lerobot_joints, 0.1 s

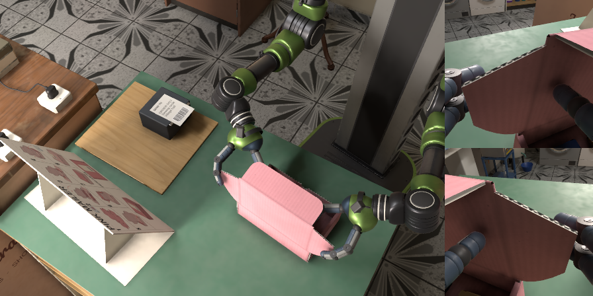R joints -2 7 91 70 -72 29, 660 -43 965, 82 45 -36, 48 -88 1, 60, tips 0 -39 145, 12 38 147, -12 38 147. L joints 17 4 95 72 -83 26, 644 201 965, 87 -33 -37, -35 -94 0, 60, tips 0 39 145, 12 -38 146, -12 -38 147. Torso joints 658. Base. Camera 1075 354 1989, -38 -40 -83, -68 73 -4
{"right_j1.pos": -2.0, "right_j2.pos": 7.3, "right_j3.pos": 91.5, "right_j4.pos": 69.8, "right_j5.pos": -72.4, "right_j6.pos": 28.7, "right_grip.pos": 47, "right_thumb_x.pos": 0.0, "right_thumb_y.pos": -38.5, "right_thumb_z.pos": 145.1, "right_index_x.pos": 11.5, "right_index_y.pos": 38.1, "right_index_z.pos": 146.6, "right_middle_x.pos": -11.5, "right_middle_y.pos": 38.5, "right_middle_z.pos": 146.7, "left_j1.pos": 16.9, "left_j2.pos": 4.3, "left_j3.pos": 95.1, "left_j4.pos": 72.2, "left_j5.pos": -82.6, "left_j6.pos": 26.2, "left_grip.pos": 47, "left_thumb_x.pos": 0.0, "left_thumb_y.pos": 39.3, "left_thumb_z.pos": 145.4, "left_index_x.pos": 11.5, "left_index_y.pos": -37.7, "left_index_z.pos": 146.4, "left_middle_x.pos": -11.5, "left_middle_y.pos": -37.6, "left_middle_z.pos": 146.7, "t1.pos": 657.8, "forward.pos": 0.0, "left.pos": 0.0, "turn_left.pos": 0.0}

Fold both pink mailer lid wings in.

{"right_j1.pos": -7.3, "right_j2.pos": 2.9, "right_j3.pos": 96.6, "right_j4.pos": 64.4, "right_j5.pos": -57.7, "right_j6.pos": 36.1, "right_grip.pos": 47, "right_thumb_x.pos": 0.0, "right_thumb_y.pos": -38.5, "right_thumb_z.pos": 145.0, "right_index_x.pos": 11.5, "right_index_y.pos": 38.4, "right_index_z.pos": 146.6, "right_middle_x.pos": -11.5, "right_middle_y.pos": 38.3, "right_middle_z.pos": 146.8, "left_j1.pos": 12.1, "left_j2.pos": -1.2, "left_j3.pos": 101.1, "left_j4.pos": 68.4, "left_j5.pos": -68.0, "left_j6.pos": 31.8, "left_grip.pos": 48, "left_thumb_x.pos": 0.0, "left_thumb_y.pos": 39.3, "left_thumb_z.pos": 145.6, "left_index_x.pos": 11.5, "left_index_y.pos": -37.3, "left_index_z.pos": 146.2, "left_middle_x.pos": -11.5, "left_middle_y.pos": -37.9, "left_middle_z.pos": 146.7, "t1.pos": 657.8, "forward.pos": -0.2, "left.pos": -0.1, "turn_left.pos": 0.0}
